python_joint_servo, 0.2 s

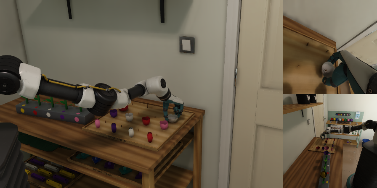R joints 20 59 44 35 -50 32, 348 -807 38, 0 0 -100, 47 -88 0, 51, tips 15 12 125, 24 77 126, 6 78 125, -10 40 65, -22 39 59. Torso joints 380. Base. Camera -957 -462 693, 92 -14 -37, -17 -98 -5
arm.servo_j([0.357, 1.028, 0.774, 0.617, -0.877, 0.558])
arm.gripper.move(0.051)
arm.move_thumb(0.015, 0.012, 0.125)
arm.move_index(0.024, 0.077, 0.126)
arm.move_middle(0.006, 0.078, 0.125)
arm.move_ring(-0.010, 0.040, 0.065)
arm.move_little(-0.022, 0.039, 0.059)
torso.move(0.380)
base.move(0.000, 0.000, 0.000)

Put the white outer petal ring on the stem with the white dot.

arm.servo_j([0.345, 1.038, 0.794, 0.624, -0.888, 0.569])
arm.gripper.move(0.035)
arm.move_thumb(0.015, 0.017, 0.124)
arm.move_index(0.024, 0.076, 0.125)
arm.move_middle(0.006, 0.075, 0.125)
arm.move_ring(-0.010, 0.040, 0.063)
arm.move_little(-0.021, 0.039, 0.056)
